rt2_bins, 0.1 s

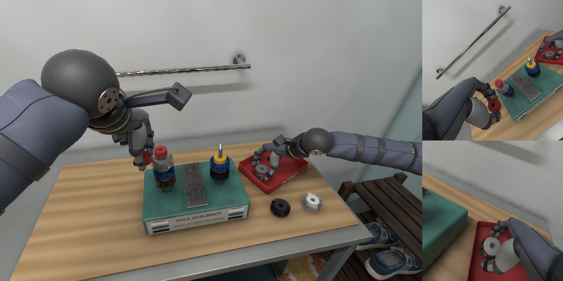R 611 -58 42, 0 35 -94, 100 0 0, 58, tips 15 10 124, 24 82 125, 6 83 125, -10 42 57, -22 41 52. L 492 297 283, 0 0 -100, -98 20 0, 24, tips 15 -26 124, 24 -65 125, 7 -66 125, -10 -43 56, -22 -42 51. Base. Camera 131 268 576, 77 -23 -60, -29 -96 0

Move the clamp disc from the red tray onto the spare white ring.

0 128 128 130 116 128 128 96 128 128 128 128 128 128 128 128 128 128 128 129 128 128 128 128 128 128 128 128 128 230 128 128 128 128 128 128 128 128 128 128 128 128 128 128 128 128 128 128
